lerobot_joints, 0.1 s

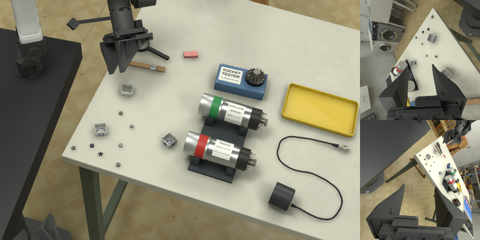R joints -9 -5 139 50 32 37, 253 -170 134, 9 84 -53, 71 32 63, 75. L joints -29 0 126 56 41 16, 305 282 133, 35 -67 -66, -57 40 -72, 59. Camera 551 -598 1175, -5 59 -81, 98 18 7
{"right_j1.pos": -8.9, "right_j2.pos": -4.5, "right_j3.pos": 139.1, "right_j4.pos": 49.6, "right_j5.pos": 32.3, "right_j6.pos": 36.9, "right_grip.pos": 100, "left_j1.pos": -29.5, "left_j2.pos": -0.1, "left_j3.pos": 126.2, "left_j4.pos": 55.8, "left_j5.pos": 41.0, "left_j6.pos": 15.9, "left_grip.pos": 79}

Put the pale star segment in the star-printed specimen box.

{"right_j1.pos": -8.9, "right_j2.pos": -4.5, "right_j3.pos": 139.1, "right_j4.pos": 49.6, "right_j5.pos": 32.3, "right_j6.pos": 36.9, "right_grip.pos": 100, "left_j1.pos": -23.1, "left_j2.pos": -2.8, "left_j3.pos": 126.2, "left_j4.pos": 50.4, "left_j5.pos": 44.6, "left_j6.pos": 11.6, "left_grip.pos": 72}
